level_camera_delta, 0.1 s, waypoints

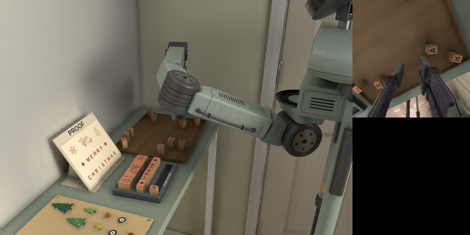R 9 546 1209, 1 100 -1, 78 0 63, 28. Base. Camera 633, 0 42 91, 100 0 0

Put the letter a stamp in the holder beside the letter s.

R510500540501498501500 B500500500
